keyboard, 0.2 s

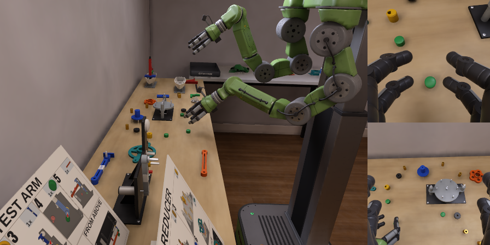R 50 184 1386, -79 61 1, 2 0 100, 126, tips 18 -74 147, 18 74 147, -18 74 147, -18 -74 147. L 44 489 1223, -74 66 13, 18 1 98, 40, tips 18 28 147, 18 -28 146, -18 -28 146, -18 27 147. Base. Camera 1375, 1 39 92, 100 -3 0

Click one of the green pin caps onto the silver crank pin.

L> f2
